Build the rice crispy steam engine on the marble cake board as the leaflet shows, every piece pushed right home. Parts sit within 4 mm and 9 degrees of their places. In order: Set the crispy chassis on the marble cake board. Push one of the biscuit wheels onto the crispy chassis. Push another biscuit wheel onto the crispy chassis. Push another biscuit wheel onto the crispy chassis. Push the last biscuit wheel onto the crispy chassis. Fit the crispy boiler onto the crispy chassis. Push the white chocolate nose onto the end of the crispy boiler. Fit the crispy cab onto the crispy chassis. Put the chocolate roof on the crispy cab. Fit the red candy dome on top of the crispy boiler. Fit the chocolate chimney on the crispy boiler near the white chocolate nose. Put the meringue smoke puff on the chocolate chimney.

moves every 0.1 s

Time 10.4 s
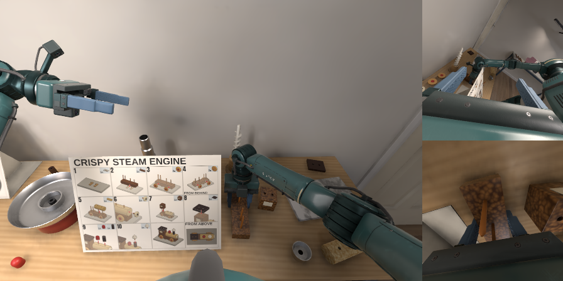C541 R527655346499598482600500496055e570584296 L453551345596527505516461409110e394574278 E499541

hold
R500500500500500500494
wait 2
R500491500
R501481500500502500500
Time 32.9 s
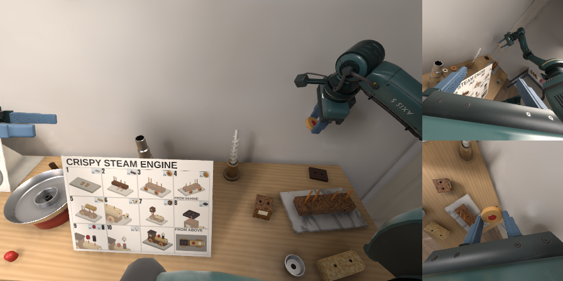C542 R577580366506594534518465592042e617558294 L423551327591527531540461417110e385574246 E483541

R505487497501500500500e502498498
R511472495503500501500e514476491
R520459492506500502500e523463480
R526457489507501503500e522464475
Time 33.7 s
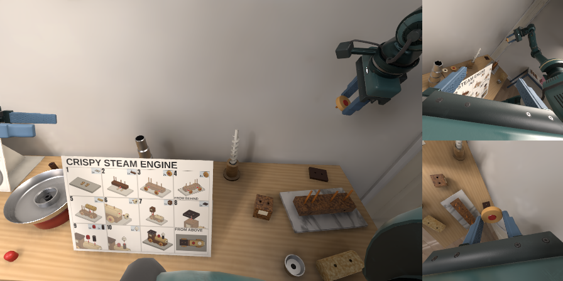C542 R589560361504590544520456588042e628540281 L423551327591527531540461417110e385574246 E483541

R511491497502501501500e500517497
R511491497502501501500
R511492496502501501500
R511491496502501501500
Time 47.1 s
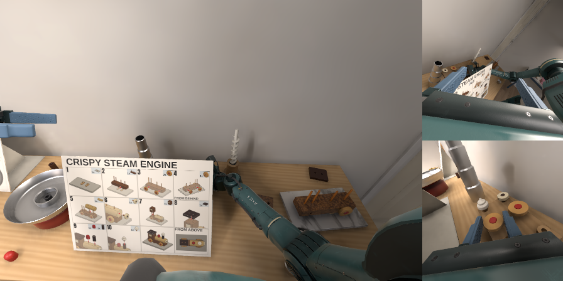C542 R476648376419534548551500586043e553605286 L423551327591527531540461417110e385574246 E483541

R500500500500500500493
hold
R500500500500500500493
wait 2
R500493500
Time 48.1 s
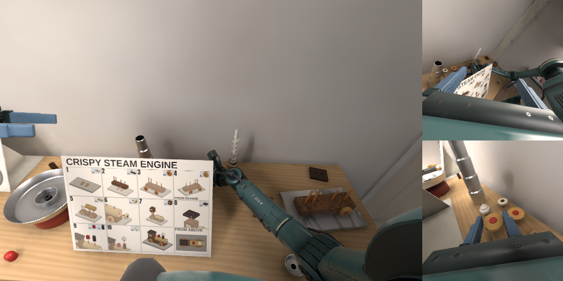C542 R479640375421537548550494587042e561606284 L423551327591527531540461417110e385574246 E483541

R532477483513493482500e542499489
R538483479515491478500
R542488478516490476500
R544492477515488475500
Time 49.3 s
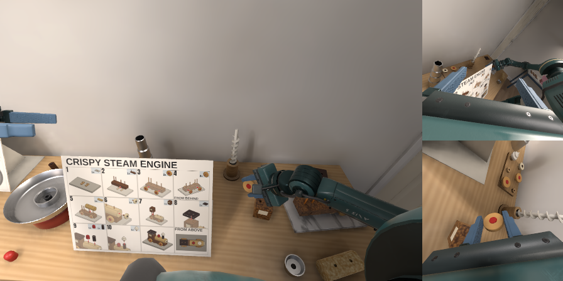C542 R533630346454576546458436564042e616579273 L423551327591527531540461417110e385574246 E483541

R547503478507480475500
R548504477506480476500
R549505478504479476500
R548506479503479477500
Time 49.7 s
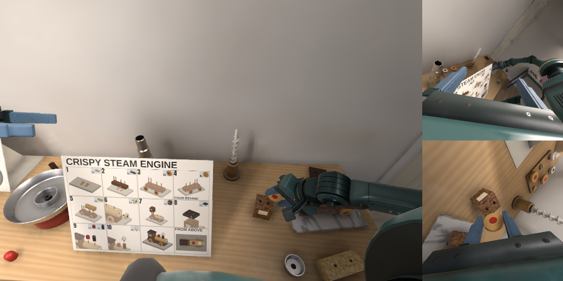C542 R553631336470585543422452541042e627555275 L423551327591527531540461417110e385574246 E483541

R548507479502478477500
R547510480501478477500
R547512482500478478500
R544516485499480480500
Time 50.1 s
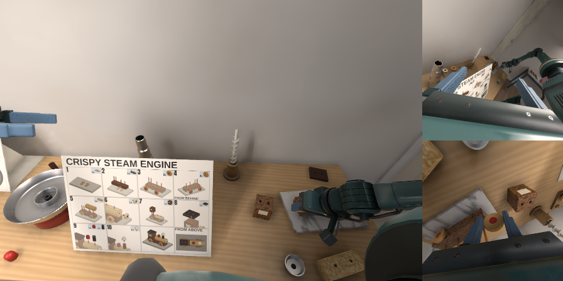C542 R573636328486592537402481511042e628533281 L423551327591527531540461417110e385574246 E483541

R539519490498483483500
R528521496498488488500
R518520500499493493500
R509516501
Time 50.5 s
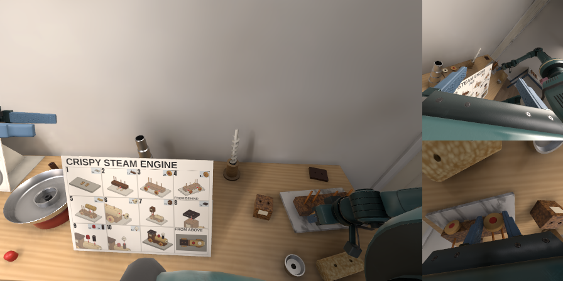C542 R585644325496594534400499492042e628535280 L423551327591527531540461417110e385574246 E483541

R503510502500499499500
R500505501
R499502501
hold
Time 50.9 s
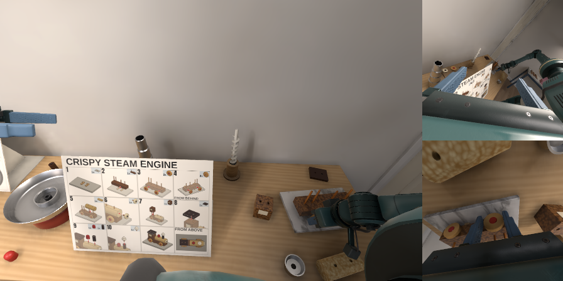C542 R586647326497594534400500491042e629539278 L423551327591527531540461417110e385574246 E483541

hold
hold
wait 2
R500499497500500497500
R499499494501500493500
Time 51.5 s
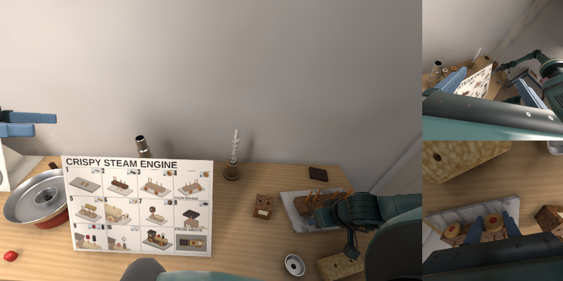C542 R586647325500594534400503491042e629540278 L423551327591527531540461417110e385574246 E483541

R498500494502500493500
R499502496501500495500
R500505499500500497500
R500506501
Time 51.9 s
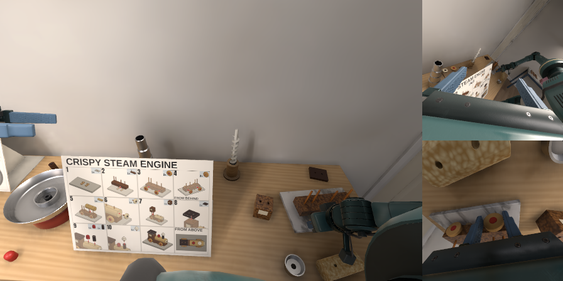C542 R586648324506593535401509491042e629545275 L423551327591527531540461417110e385574246 E483541

hold
R500501500
hold
R500501500
hold
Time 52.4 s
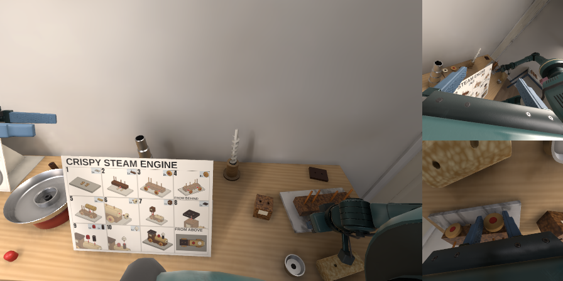C542 R586649324506593535401510491042e629547275 L423551327591527531540461417110e385574246 E483541

hold
hold
R500501500501500500500
R500503501
R500505502501500500500e500511493
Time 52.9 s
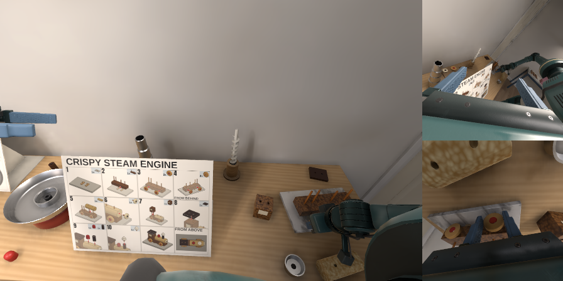C542 R586649324506593536401510491042e629548274 L423551327591527531540461417110e385574246 E483541

R500504504
R501503504501500500500
R500501506
R499501506
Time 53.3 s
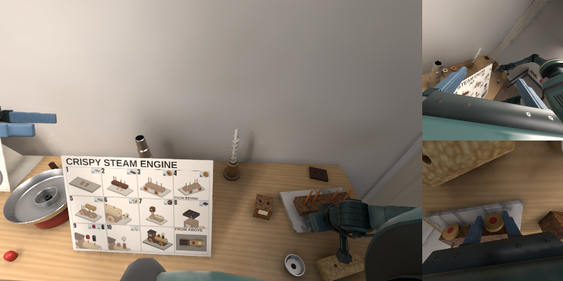C542 R586650326506593537401510491042e629551272 L423551327591527531540461417110e385574246 E483541

R500500499
R501500496
hold
hold
hold
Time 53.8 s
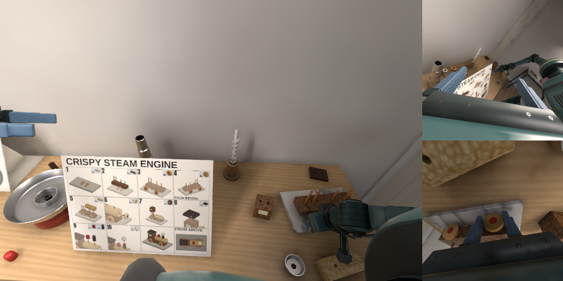C542 R586651326506593537401510491042e629550272 L423551327591527531540461417110e385574246 E483541

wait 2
R500500499
R500499498
R500498498
R500498498
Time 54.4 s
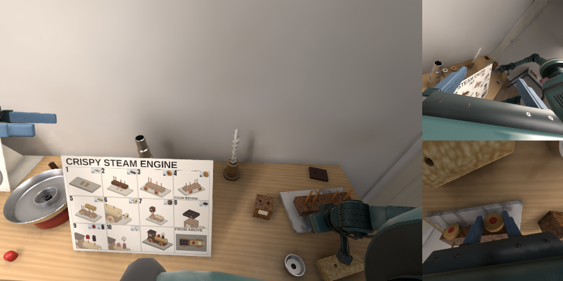C542 R586650325506593538401510491042e629550273 L423551327591527531540461417110e385574246 E483541

hold
hold
hold
R500501502501500500500
R499502504502500500500
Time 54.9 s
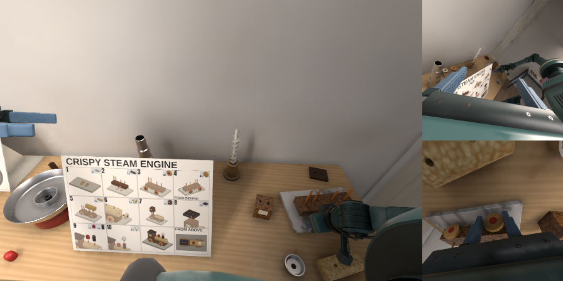C542 R586650326506592538401510491042e629549273 L423551327591527531540461417110e385574246 E483541

R499502505502500500500
R499501506
R499500506
R499500506
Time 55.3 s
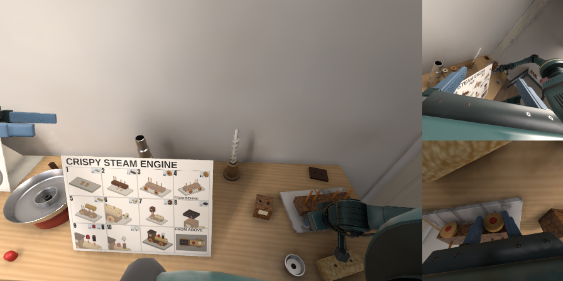C542 R585650328506592540401510491042e629552272 L423551327591527531540461417110e385574246 E483541

R500500506
R500500506
R500500506
R499500506
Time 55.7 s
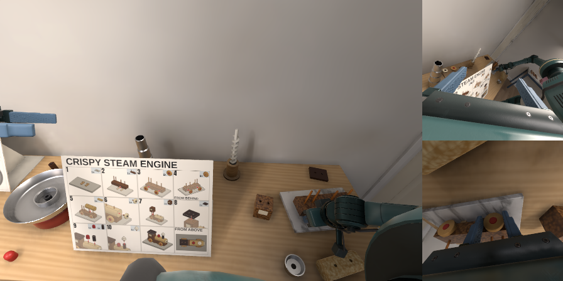C542 R585650330506592540401510491042e629554272 L423551327591527531540461417110e385574246 E483541

R499500506
R499500506
R500500506
R500500500
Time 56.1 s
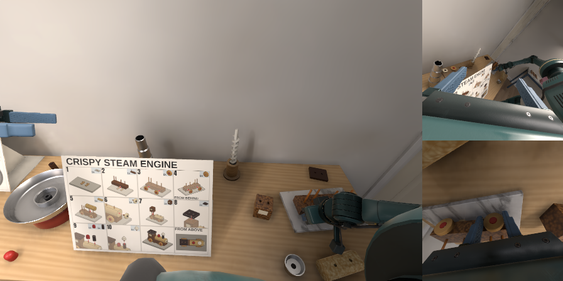C541 R585651332506592539401510492042e628555272 L423551327591527531540461417110e385574247 E483541

hold
hold
hold
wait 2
R500500500500500500513
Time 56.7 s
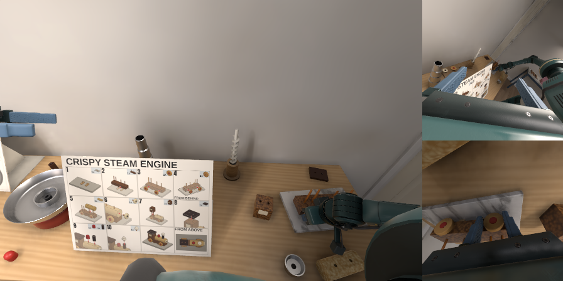C542 R585650332506592540401510491042e628555272 L423551327591527531540461417110e385574246 E483541

hold
hold
R501500500
R501499500
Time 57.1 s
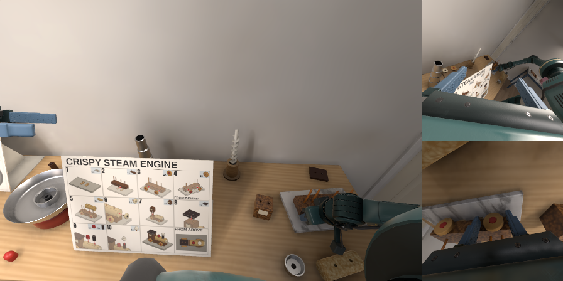C542 R585650332506592540401510491055e628555272 L423551327591527531540461417110e385574246 E483541

R499493498
R497483494501501501500
R495476492501505503500
R492473493502510506500
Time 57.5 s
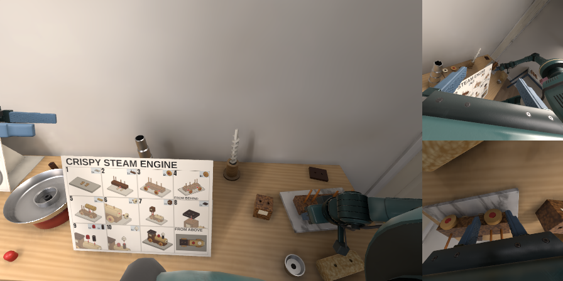C542 R584646330505591540401509493055e629546275 L423551327591527531540461417110e385574246 E483541

R488476496503516510500
R485481498503522514500
R484487501504526517500
R483490503504528518500
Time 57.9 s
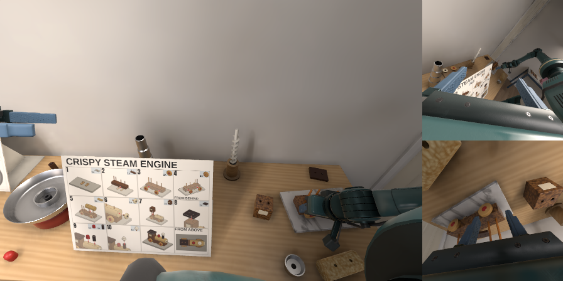C542 R578636329500590543404489524055e628536280 L423551327591527531540461417110e385574246 E483541

R481492504503528519500
R480493504503528519500
R479494505503528520500
R479495506502527520500
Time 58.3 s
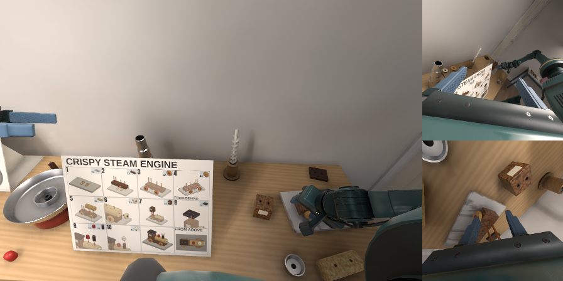C542 R570633330494588548428463559055e629541278 L423551327591527531540461417110e385574246 E483541

R478496506501526521500
R476497507501526521500
R475497508501526521500
R474497508500526522500
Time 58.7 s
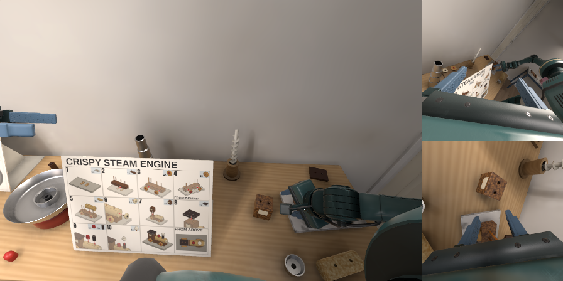C542 R560631333487584552469446579055e628555272 L423551327591527531540461417110e385574246 E483541

R474498508500524523500
R473499508500524523500
R471500509499523524500
R469501510498523525500e473551478
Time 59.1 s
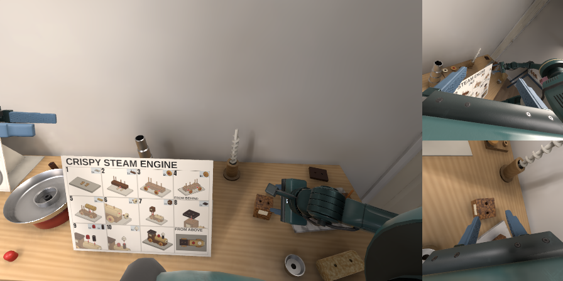C542 R548630337478579557518445582055e622574264 L423551327591527531540461417110e385574246 E483541

R469501511498520524500e464554474
R469502510498518522500e452556468
R468502511498516522500e438556464
R462505514498516525500e426552467
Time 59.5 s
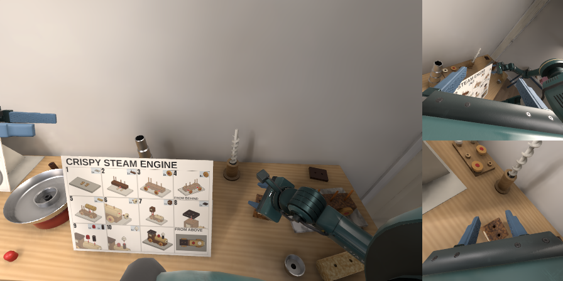C542 R535631342469572562556461573055e602598251 L423551327591527531540461417110e385574246 E483541

R455507517499515527500e421541475
R449510521500513528500e427529487
R448512523501510526500
R451516525502506522500
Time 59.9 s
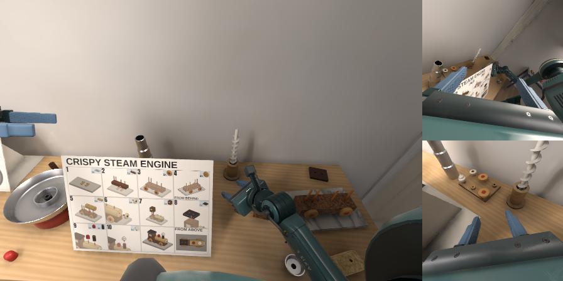C542 R515634351455557568579489561055e573611246 L423551327591527531540461417110e385574246 E483541

R458518524503502516500
R468518522503500510500
R478515518
R487510512501499501500
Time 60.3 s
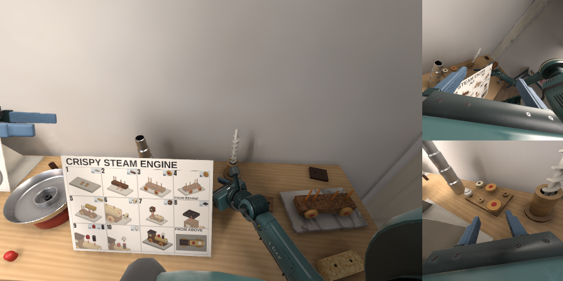C542 R501641360448547571580500559055e563613253 L423551327591527531540461417110e385574246 E483541

R493507508
R497503504
R499502502500500500500
hold
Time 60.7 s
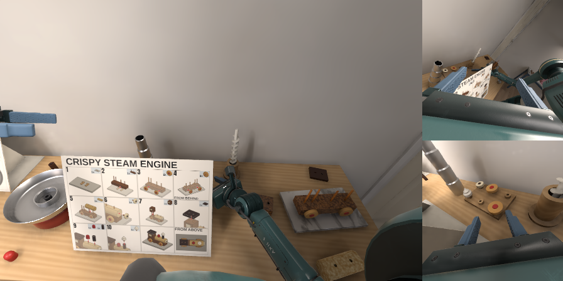C542 R499643363447547571580500560055e562613256 L423551327591527531540461417110e385574246 E483541

hold
hold
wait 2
R497501506
R494503513
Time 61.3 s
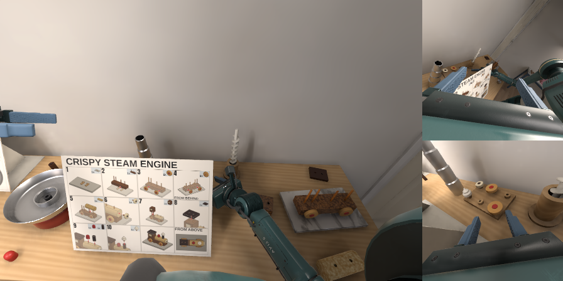C542 R499643363447547571580500560055e562613257 L423551327591527531540461417110e385574246 E483541

R491505519
R490506520
R490507518
R491507514500501500500
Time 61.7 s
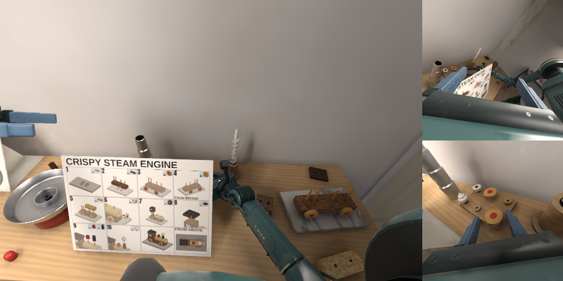C542 R495646371447547571580500560055e558612265 L423551327591527531540461417110e385574246 E483541

R493506510
R496504506
R498502503
hold
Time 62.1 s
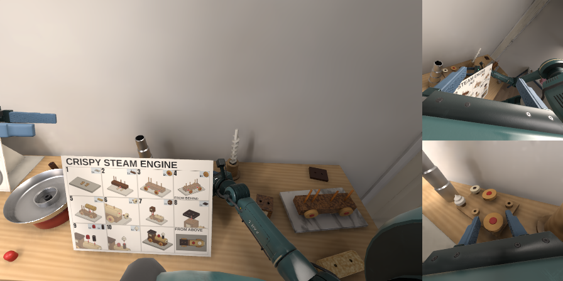C542 R492648375448547571581500559055e555611269 L423551327591527531540461417110e385574246 E483541

hold
R500500500500500500493
hold
hold
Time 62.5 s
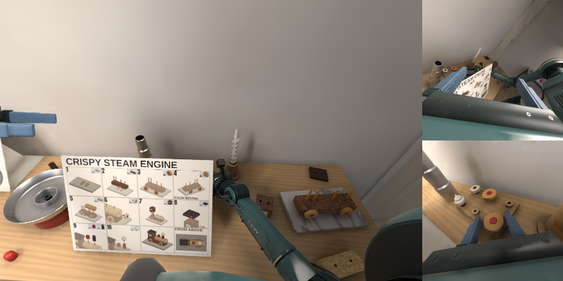C542 R492648375448547571581500559048e555611269 L423551327591527531540461417110e385574246 E483541

R500500500500500500493
hold
R500500500500500500493
hold
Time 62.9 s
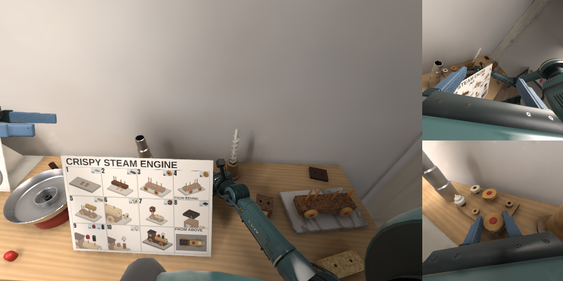C542 R492648375448547571581500559042e555611269 L423551327591527531540461417110e385574246 E483541

R500500500500500500493
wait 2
R501492500
R502484500500500499500
R507475498500499497500
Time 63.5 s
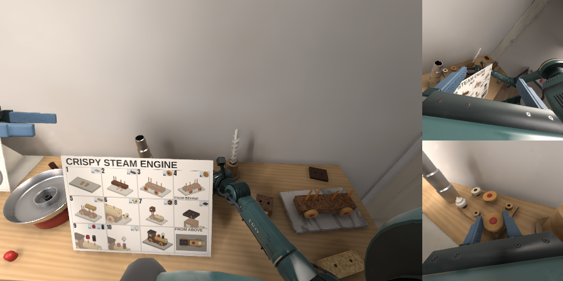C542 R493644374448547571581499559042e555612268 L423551327591527531540461417110e385574246 E483541

R515469496500498493500
R528466493500497488500
R539468490500495483500
R547473487499494479500
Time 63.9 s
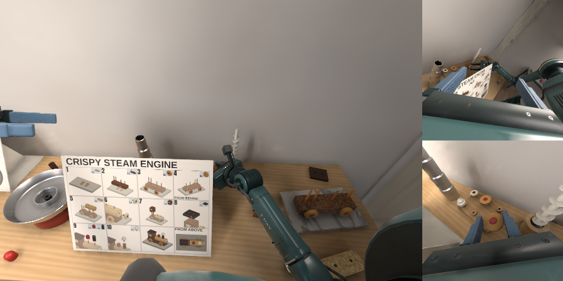C542 R504631371453555569577487563042e562612266 L423551327591527531540461417110e385574246 E483541

R553476486499493477500
R556481484498492477500
R557483484498491477500
R558485484497490478500
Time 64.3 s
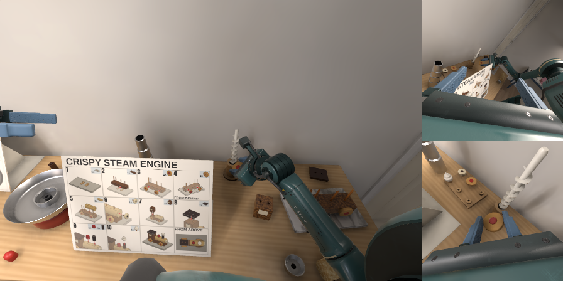C542 R523623365465568565564467569042e582607268 L423551327591527531540461417110e385574246 E483541

R559485483496490478500
R559486483495489478500
R558488483494489479500e545469500
R560488483493488479500e543466496
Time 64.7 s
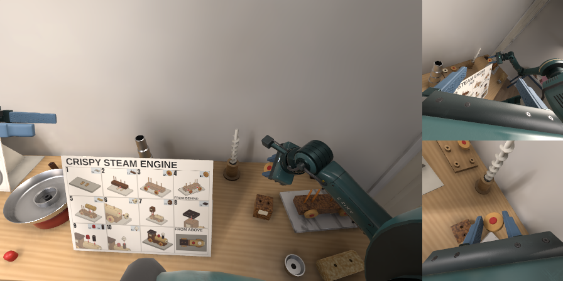C542 R551617357482581556537453580042e602595268 L423551327591527531540461417110e385574246 E483541

R560489482493488479500e541463493
R561489483493487480500e539460491
R561488485493487481500e534461489
R560487488493487481500e527465487
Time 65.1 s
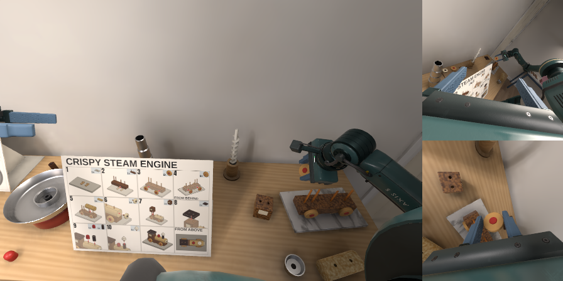C542 R576612350498589546508455589042e618580264 L423551327591527531540461417110e385574246 E483541

R561487489494487481500e521470485
R560490486492487483500e515476483
R555493483490489485500e510484483
R547495481490492489500
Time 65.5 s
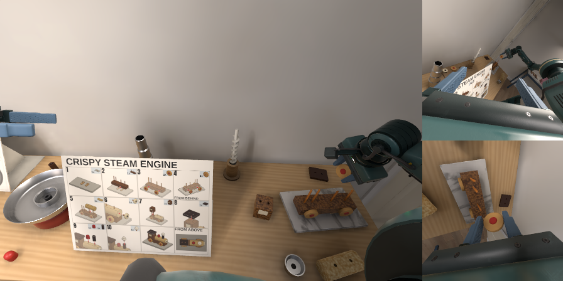C542 R600608344513592537481466592042e625570257 L423551327591527531540461417110e385574246 E483541

R534499482491496493500
R519500489494499496500
R507500496
hold
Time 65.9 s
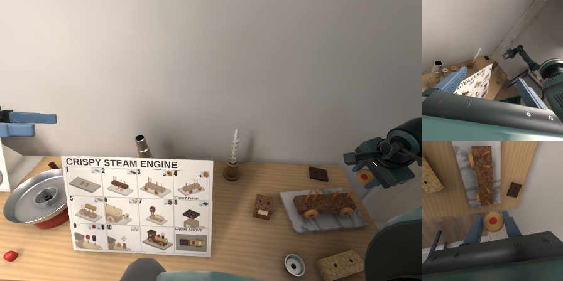C542 R610608339518594529475476594042e626568254 L423551327591527531540461417110e385574246 E483541

hold
hold
B498498507
B494494518
B488490532
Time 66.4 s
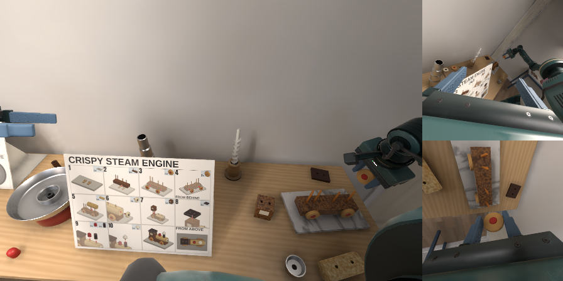C542 R610608339518594529475476594042e626568254 L423551327591527531540461417110e385574245 E483541

B484486544
B481482554
B478479563
B476477570
